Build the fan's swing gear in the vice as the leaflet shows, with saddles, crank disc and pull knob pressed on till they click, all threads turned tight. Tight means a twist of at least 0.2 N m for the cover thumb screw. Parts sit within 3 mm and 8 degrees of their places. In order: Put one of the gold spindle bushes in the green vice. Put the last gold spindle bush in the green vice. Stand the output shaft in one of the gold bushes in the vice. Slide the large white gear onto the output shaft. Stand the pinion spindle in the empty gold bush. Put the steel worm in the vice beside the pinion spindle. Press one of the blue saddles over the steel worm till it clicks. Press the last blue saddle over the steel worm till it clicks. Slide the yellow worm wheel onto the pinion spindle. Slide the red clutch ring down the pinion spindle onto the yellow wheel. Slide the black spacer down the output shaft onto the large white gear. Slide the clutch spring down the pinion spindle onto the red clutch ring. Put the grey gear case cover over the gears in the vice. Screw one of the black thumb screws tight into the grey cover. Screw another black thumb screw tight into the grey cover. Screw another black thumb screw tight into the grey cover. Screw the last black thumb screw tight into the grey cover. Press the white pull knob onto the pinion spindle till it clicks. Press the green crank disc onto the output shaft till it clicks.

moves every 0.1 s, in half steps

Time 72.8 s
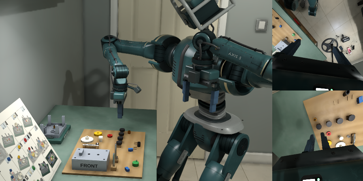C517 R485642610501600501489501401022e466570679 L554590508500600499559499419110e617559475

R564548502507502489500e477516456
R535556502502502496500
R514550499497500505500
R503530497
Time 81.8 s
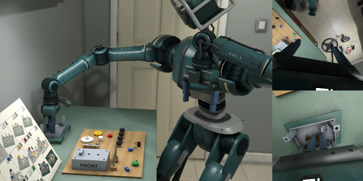C517 R407658600501600499494499400013e457578649 L554590508500600499559499419110e617559475

hold
hold
hold
hold
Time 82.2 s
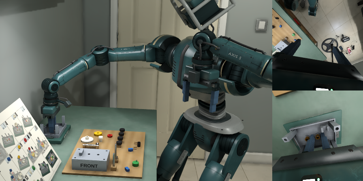C517 R407659600501600499494499400023e457578649 L554590508500600499559499419110e617559475

R502472499
R503442497
R508416491e500454516 Le500500500
R519408482
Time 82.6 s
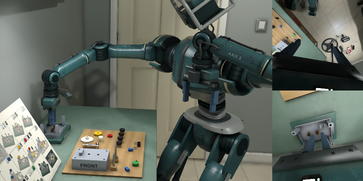C517 R408646598500600499494499400023e457573652 L554590508500600499559499419110e617559475

R538418461
R554440446502502499500
R567466430
R573484425500502500500e497480471
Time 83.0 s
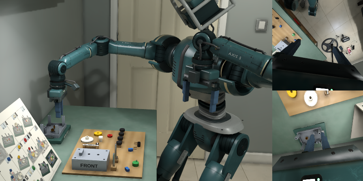C517 R418635589501600500493500400023e457567651 L554590508500600499559499419110e617559475

R576496423500502500500
R577500424
R579502423499502498500
R576500423
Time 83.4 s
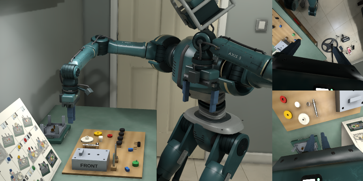C517 R435635573501600500492500400023e457565643 L554590508500600499559499419110e617559475

R576500423500502500500e502494442
R576502423500502500500e505492439
R576500423e507496432
R577500424500502500500e511494432
